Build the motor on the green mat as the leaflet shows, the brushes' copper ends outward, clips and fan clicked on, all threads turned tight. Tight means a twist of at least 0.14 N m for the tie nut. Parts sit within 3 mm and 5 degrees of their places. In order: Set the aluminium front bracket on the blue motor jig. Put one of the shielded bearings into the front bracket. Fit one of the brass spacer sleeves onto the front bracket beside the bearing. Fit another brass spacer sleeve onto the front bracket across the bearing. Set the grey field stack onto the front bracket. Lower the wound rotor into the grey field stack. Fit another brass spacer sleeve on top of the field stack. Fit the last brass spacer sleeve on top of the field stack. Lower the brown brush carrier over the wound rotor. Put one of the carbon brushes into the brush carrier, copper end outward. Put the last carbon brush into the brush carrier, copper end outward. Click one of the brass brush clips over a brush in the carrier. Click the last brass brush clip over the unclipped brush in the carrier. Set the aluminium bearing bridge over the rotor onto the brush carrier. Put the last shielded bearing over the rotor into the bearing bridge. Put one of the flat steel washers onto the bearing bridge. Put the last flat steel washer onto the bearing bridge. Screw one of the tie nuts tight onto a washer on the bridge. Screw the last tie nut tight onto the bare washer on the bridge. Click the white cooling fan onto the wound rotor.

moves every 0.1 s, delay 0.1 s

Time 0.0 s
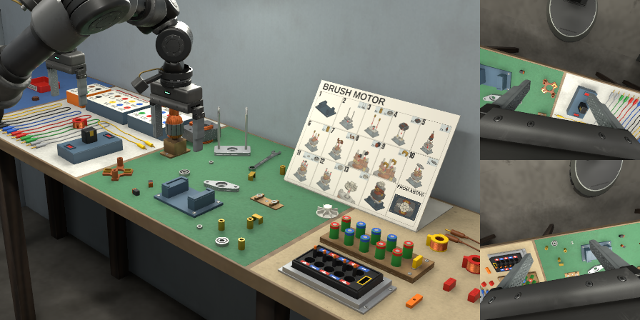C523 R467629579500600500424500566110e438543525 L388635667500600500424500565110e329533672

hold
R500498500 L500498500
R500493500e500493500 L500493500e500493500
R500486500e500486500 L500486500e500486500
R499479500e500479500 L499479500e500479500
R499474500e499476500 L499475500e499476500
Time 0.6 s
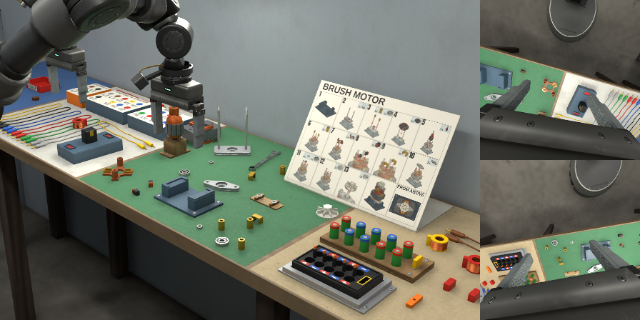C523 R467627579500600500424500566110e438540525 L388632667500600500424500565110e329530672

R499470500e498473500 L499470500e498473499
R500473500e499475500 L500473500e499475499
R500476500e500477500 L500476500e500477500
R500478500e500477500 L500478500e500478500
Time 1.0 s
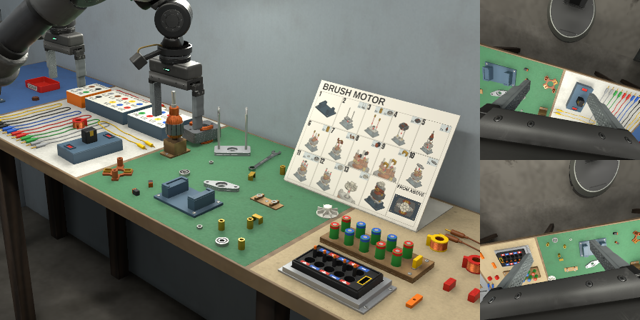C523 R467617579500600500425500566110e437531525 L388622667500600500424500565110e328521672

R500477500e500477500 L500477500e500477500
R500478500e500477500 L499478500e500477500
R499477500e501478500 L499478500e500477500
R499477500e500477500 L499477500e500477500
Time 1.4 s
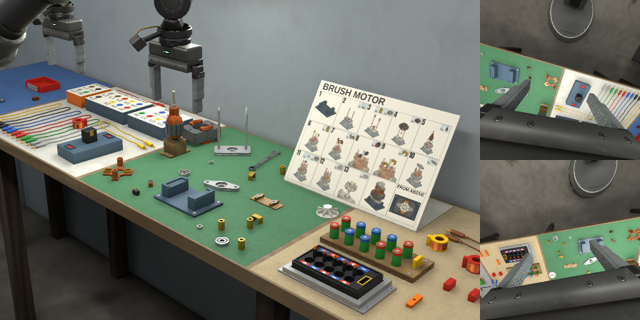C523 R467608579500600500425500566110e437522525 L388613667500600500424500565110e328512672

R499477500e500477500 L500477500e500477500
R500477501e500477500 L500477500e500477500
R500477501e500477500 L500478500e500478500
R500480500e501479500 L500480500e501479501
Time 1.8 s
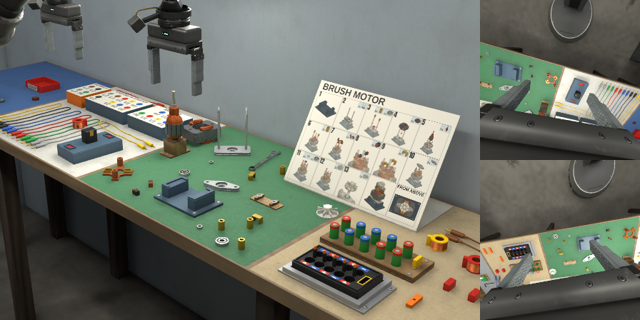C523 R466598579500600500424500566110e437512525 L388603666500600500424500565110e328502672

R500484500e503481500 L500484500e503481502
R500491500e503488500 L500491500e503488501
hold
hold
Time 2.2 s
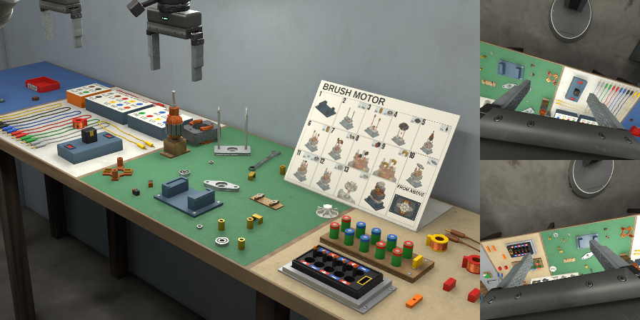C523 R467591579500600500424500566110e438505525 L388597666500600500424500565110e329495672

hold
hold
hold
B500500499
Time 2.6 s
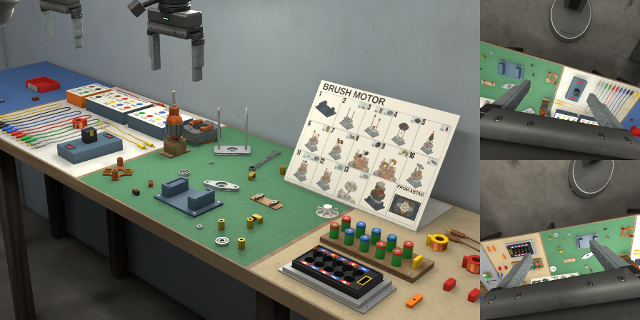C523 R467592579500600500425500566110e438505525 L388597666500600500424500565110e329495672

B499500492
B496500479
R500500498 B494500464
B492500451
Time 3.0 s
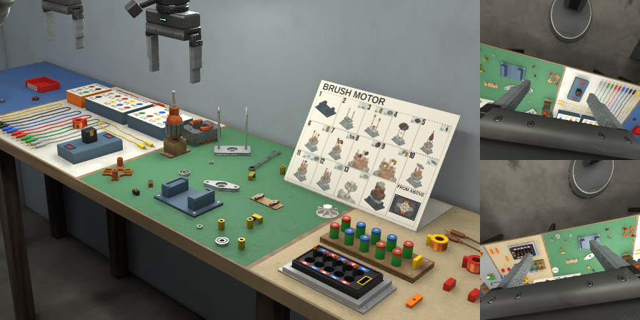C523 R466592573500600500427500568110e436505522 L391597664500600500427500568110e331495671

B490501441
R499499496 L500499497 B488501431
L500499498 B487501425
R498499499 B487501424
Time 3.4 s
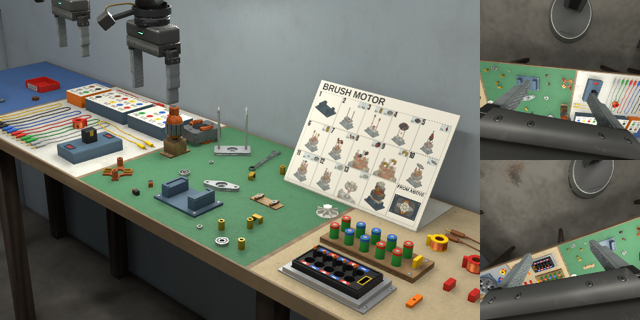C523 R460592546500600500438500579110e421505499 L399597647500600500438500578110e342495664

B486501423
B487501425
B488501429
B489501437
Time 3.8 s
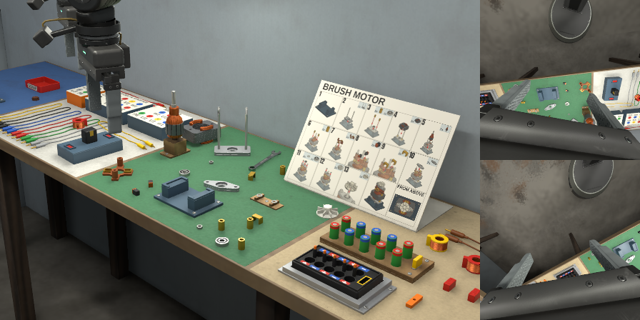C523 R441591505500600500459500591110e395505472 L407597618500600500459500591110e354495650

B491500447
B493500460
R501499504 L500500504 B495500473
B498500487
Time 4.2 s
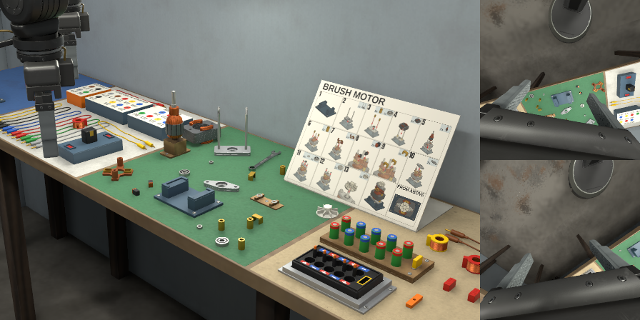C523 R426592486500600500472500596110e373505457 L408597602500600500472500596110e361495639

R502500504 B505500490
B516500480
R503501501 B529499462
R504502498 B540498446
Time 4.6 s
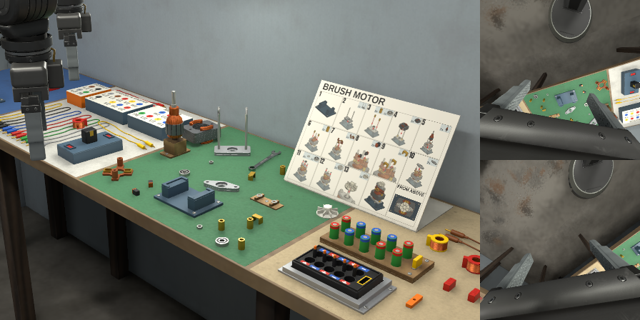C523 R423591481500600500477500597110e370505454 L412596598501600500477500597110e366495637

R505503496 B548497435
L504502496 B553497431
B554497430
R498499500 B550497434
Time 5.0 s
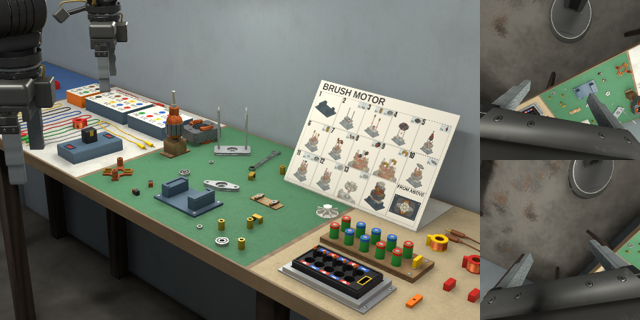C523 R425592461500600500496500600110e366505446 L435597578500600500496500600110e394495627

B543498443
R496498501 B533498457
B519499475
R498498502 L497498502 B508499491
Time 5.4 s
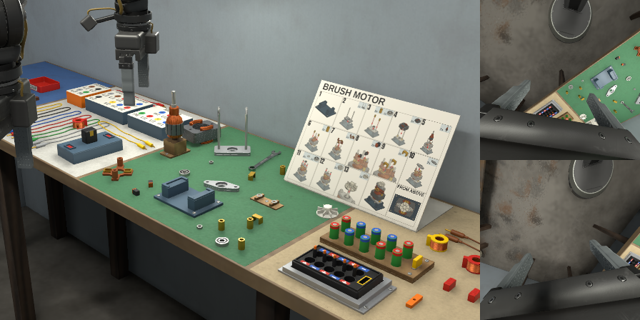C523 R422592447500600500510500600110e361505440 L449597562500600500510500600110e419495614

R497498504 L496498504 B504500509
B508500521
B514500534
R507501502 B520500545
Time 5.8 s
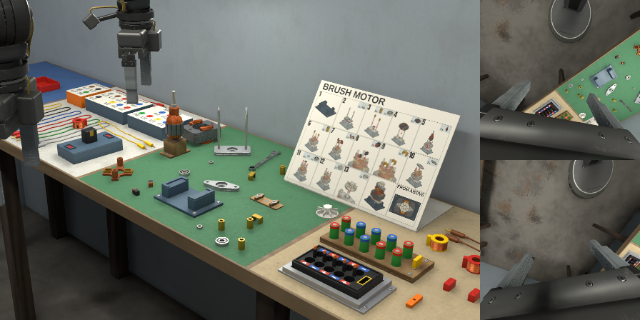C523 R426591449501600500508500600110e366505440 L451596564501600500508500600110e422495614

L507503500 B525501556
L505502501 B530501564
R502499502 B533502571
B535502576
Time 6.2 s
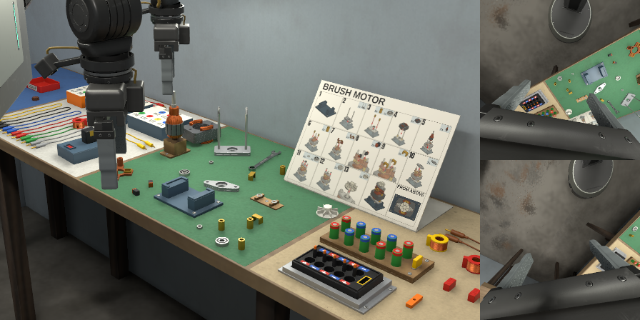C523 R460592464500600500492500600110e396505445 L465597582500600500492500600110e426495626

B536503582
L499499503 B537503584
B537503583
B537503579
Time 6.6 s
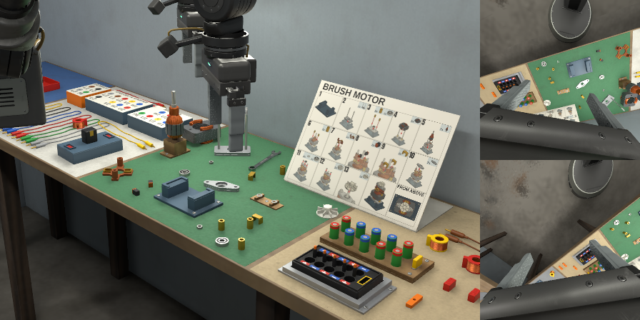C523 R493591492500600500472500596110e440505462 L474597608500600500472500596110e428495645

B535503576
B533502571
B529502562
L497499499 B525502554
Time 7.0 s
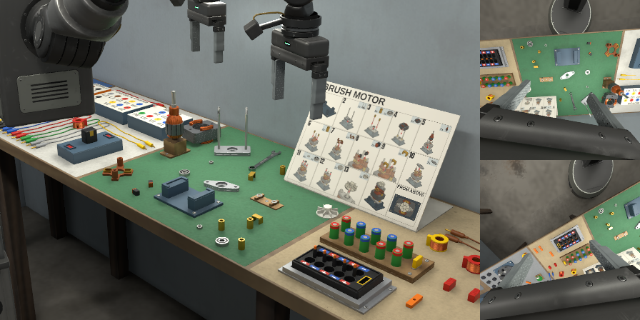C523 R524592528500600500452500588110e478505488 L480597638500600500451500587110e426495663

B520501545
B515501531
R498500496 L499499497 B510501520
hold
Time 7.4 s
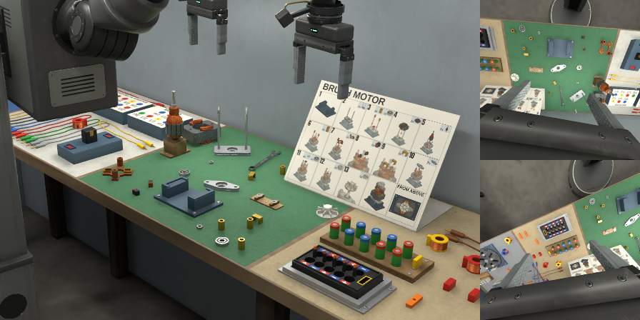C523 R538591554500600500440500580110e498505507 L480597656500600500440500580110e423495674

R498499495 L499499496
hold
hold
hold
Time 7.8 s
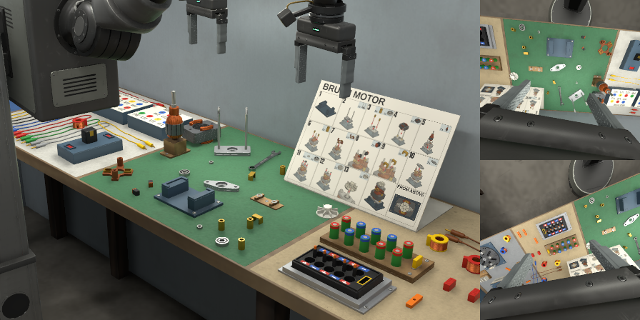C523 R538591555500600500439500579110e500505509 L479597657500600500439500579110e423495675

hold
B500500500
R500500499
R499501495501501500500
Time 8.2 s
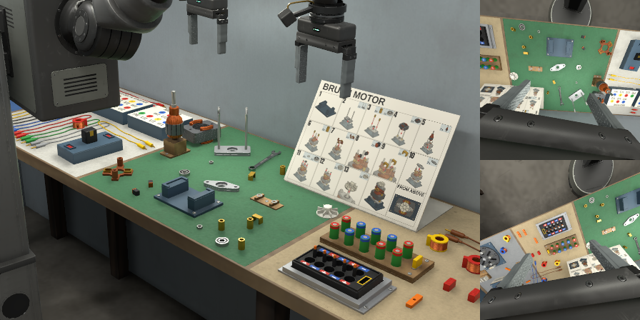C523 R539591556500600500439500579110e500505509 L480597657500600500439500579110e423495675

R499503490502502500500
R500507486503503500500
R500510483503504500500e495511481
R499514481504504501500e494514478
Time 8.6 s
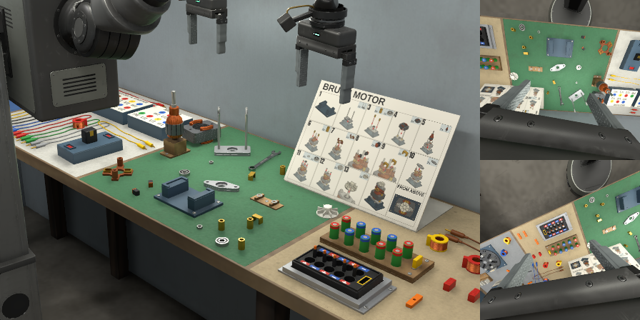C523 R539593552500600502441498581110e499508505 L479597657500600500439500579110e423495675

R498518479505505502500e493518474
R495523479506505502500e494526470
R493528480507505502500e493531468
R490533483508504503500
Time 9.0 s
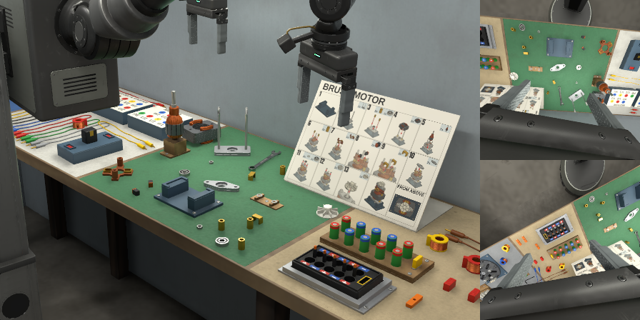C523 R538601544498599510447490584110e497515495 L479597657500600500439500579110e423495675

R488539489509503504500
R486543497509501505500
R483547506509499506500e503552480
R480549517510497506500e506558485
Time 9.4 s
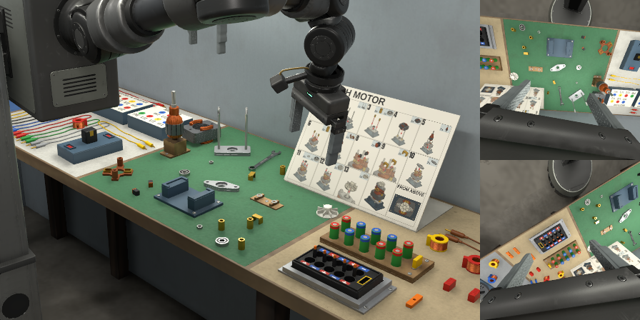C523 R533615540494597521451478584110e495532483 L479597657500600500439500579110e423495675

R477550528511495506500e509561492
R474549538511492506500e514562502
R472546547510489506500e519560511
R470541557510486505500e524558520
